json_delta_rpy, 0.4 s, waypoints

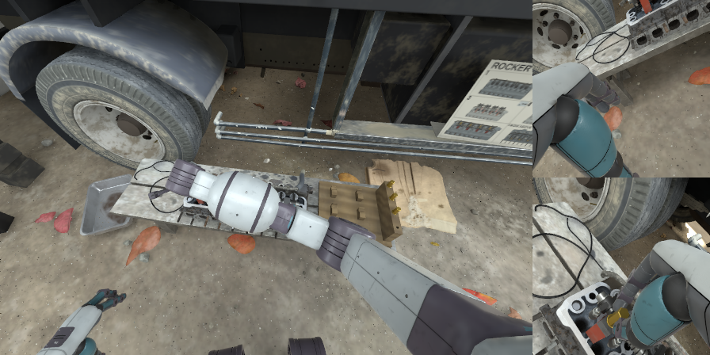R 693 221 522, 0 0 -100, 97 23 0, 0, tips 16 44 153, 27 73 154, 9 56 87. L 282 423 493, 0 0 -100, -100 0 0, 119, tips 21 13 152, 30 -130 154, 6 -130 154. Base. Head -6 55. Camera 257 -7 1190, 57 -6 -82, -10 -100 0

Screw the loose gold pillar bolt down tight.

{"right": {"position": {"x": -0.4, "y": -0.3, "z": 0.3}, "rotation": {"roll": -0.1, "pitch": 0.0, "yaw": 0.0}, "grip": 0.02, "thumb": {"thumb_x": 6.7, "thumb_y": -3.9, "thumb_z": 0.2}, "index": {"index_x": -3.5, "index_y": 2.9, "index_z": -0.1}, "middle": {"middle_x": 0.0, "middle_y": 0.0, "middle_z": 0.1}}, "left": {"position": {"x": -0.1, "y": 0.0, "z": 0.1}}, "base": {"forward": 0.0, "left": -0.2, "turn_left": 0.0}}
